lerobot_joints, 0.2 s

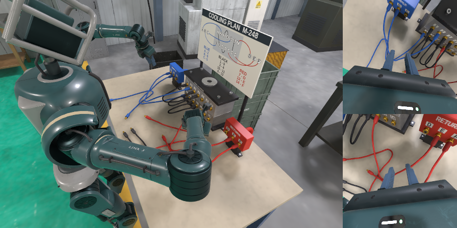R joints 107 52 -122 115 -103 40 28, 493 -162 175, 41 34 -85, 64 -77 0, 31. L joints 113 68 -102 114 -100 85 65, 475 337 290, 37 14 -92, 32 -95 -1, 28. Torso joints 481. Base. Camera 118 -634 808, 33 67 -67, 90 -44 1
{"right_j1.pos": 107.2, "right_j2.pos": 52.3, "right_j3.pos": -121.6, "right_j4.pos": 114.7, "right_j5.pos": -103.4, "right_j6.pos": 40.1, "right_j7.pos": 28.4, "right_grip.pos": 28, "left_j1.pos": 112.7, "left_j2.pos": 68.0, "left_j3.pos": -102.3, "left_j4.pos": 114.3, "left_j5.pos": -100.2, "left_j6.pos": 85.1, "left_j7.pos": 64.7, "left_grip.pos": 26, "t1.pos": 480.6, "forward.pos": 0.0, "left.pos": 0.0, "turn_left.pos": 0.0}

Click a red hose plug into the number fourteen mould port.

{"right_j1.pos": 107.6, "right_j2.pos": 49.3, "right_j3.pos": -121.9, "right_j4.pos": 118.6, "right_j5.pos": -98.4, "right_j6.pos": 38.2, "right_j7.pos": 18.4, "right_grip.pos": 28, "left_j1.pos": 112.8, "left_j2.pos": 68.0, "left_j3.pos": -102.3, "left_j4.pos": 114.2, "left_j5.pos": -100.1, "left_j6.pos": 85.2, "left_j7.pos": 64.7, "left_grip.pos": 26, "t1.pos": 479.9, "forward.pos": 0.0, "left.pos": 0.0, "turn_left.pos": 0.0}
